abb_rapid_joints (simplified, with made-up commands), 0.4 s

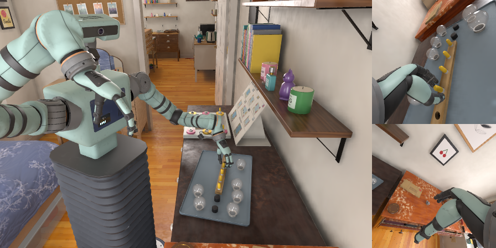R joints 98 89 -49 100 132 -116 75, 453 -331 494, 0 0 -100, 100 0 0, 81, tips 13 -10 103, 18 89 104, 3 90 105. L joints 19 38 -12 104 68 -83 21, 487 260 39, 0 0 -100, -89 46 0, 26, tips 13 -20 104, 17 -59 105, 4 -59 105. Torso joints 300. Base. Camera 810 -661 713, -44 79 -43, 88 48 -2
T_ROB_R: MoveAbsJ [97.5,89.0,-48.6,100.1,131.6,-115.7,75.1], v10, fine, tool0;
T_ROB_R: g_MoveTo 80.6;
T_ROB_R: Set_thumb [12.6,-10.4,103.3];
T_ROB_R: Set_index [17.8,89.0,104.3];
T_ROB_R: Set_middle [3.4,89.6,105.3];
T_ROB_L: MoveAbsJ [19.2,38.0,-12.0,103.5,68.0,-83.1,21.1], v10, fine, tool0;
T_ROB_L: g_MoveTo 26.1;
T_ROB_L: Set_thumb [12.9,-19.9,104.0];
T_ROB_L: Set_index [17.3,-58.7,105.0];
T_ROB_L: Set_middle [3.7,-58.7,104.9];
Set_torso [300.3];
Set_base [0.0,0.0,0.0];

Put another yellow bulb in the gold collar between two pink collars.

T_ROB_L: MoveAbsJ [19.1,37.9,-12.0,103.7,67.8,-83.1,21.2], v10, fine, tool0;
T_ROB_L: g_MoveTo 15.3;
T_ROB_L: Set_thumb [12.9,-25.2,104.3];
T_ROB_L: Set_index [17.3,-52.3,105.1];
T_ROB_L: Set_middle [3.7,-52.2,105.0];
